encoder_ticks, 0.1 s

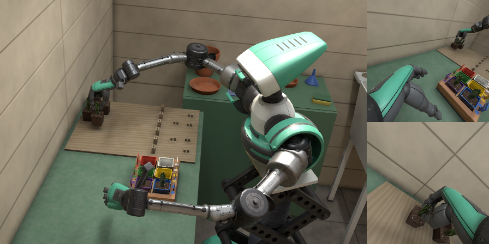R joints 115 62 -102 91 60 -61 56, 659 -364 977, 16 -5 -99, 94 -31 16, 8, tips 14 33 124, 25 57 126, 6 54 124, -10 40 61, -21 39 56. L joints 82 43 -51 56 116 -85 -13, 606 217 983, -42 -55 -72, -79 61 0, 96, tips 15 12 123, 21 -106 124, 4 -106 125, -13 -107 122, -28 -104 102. Torso joints 196. Base. Camera 775 1342 1964, -24 -82 -52, -97 23 7
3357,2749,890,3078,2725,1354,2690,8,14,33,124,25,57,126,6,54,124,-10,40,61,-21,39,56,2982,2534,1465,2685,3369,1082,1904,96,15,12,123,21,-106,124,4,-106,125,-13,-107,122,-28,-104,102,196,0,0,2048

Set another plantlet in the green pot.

3401,2734,885,3123,2738,1302,2719,0,16,41,123,23,52,124,6,53,124,-10,41,59,-21,39,54,2981,2534,1465,2685,3369,1082,1903,96,15,12,123,21,-106,124,4,-106,125,-13,-107,122,-28,-104,102,196,0,0,2048
